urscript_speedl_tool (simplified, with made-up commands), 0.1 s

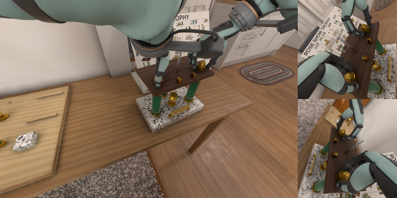R 161 177 303, 1 100 0, -99 1 14, 25, tips 13 20 104, 20 58 105, 6 58 106. L 27 178 236, 0 100 0, -18 0 -98, 24, tips 13 -20 104, 20 -57 105, 6 -57 105. Base. Head 0 21. Camera 369, 0 74 67, 100 0 0

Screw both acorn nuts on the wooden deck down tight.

right: speedl(in_tool([-0.004, 0.004, 0.008, -0.02, -0.07, 0.33]), a=5)
right: rq_move(191)
right: set_thumb([0.003, 0.047, -0.005])
right: set_index([0.002, -0.042, 0.000])
right: set_middle([-0.001, -0.039, -0.001])
left: speedl(in_tool([0.000, 0.000, 0.000, -0.01, 0.00, 0.35]), a=5)
left: rq_move(184)
left: set_thumb([0.000, 0.000, 0.000])
left: set_index([0.000, 0.011, 0.010])
left: set_middle([0.000, 0.011, 0.010])
set_base([0.000, 0.000, 0.00])
set_head([0.00, 0.00])
